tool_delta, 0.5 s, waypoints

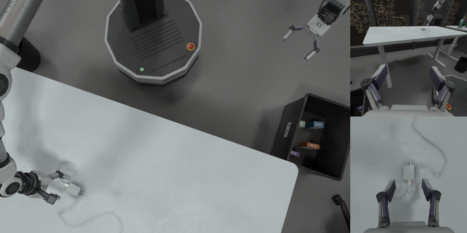R -381 1042 -117, 37 91 -17, -43 0 -90, 64. L 454 1030 379, -68 19 -71, -72 -1 69, 96. Camera 1108, 1 99 12, 100 -1 0

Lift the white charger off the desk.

R513502553500500499500 L500500500500500500500
